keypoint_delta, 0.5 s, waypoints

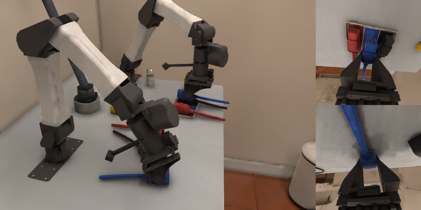R 13 544 577, 50 87 -1, -1 1 100, 38. L 127 491 984, 2 100 -2, 31 1 95, 29. Camera 1358, 1 48 88, 100 -2 0

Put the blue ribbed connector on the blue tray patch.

R500498492499494449501506522 L497516504495499490502499509
